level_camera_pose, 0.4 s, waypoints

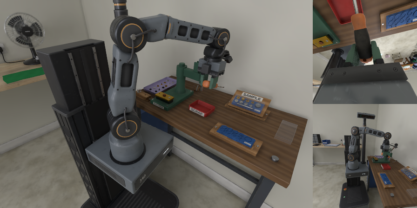R 220 311 657, -3 100 -4, 66 -1 -75, 33. Base. Camera 1345, -1 53 85, 100 1 0
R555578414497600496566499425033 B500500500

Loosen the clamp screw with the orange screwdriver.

R537569427462592495510499400001
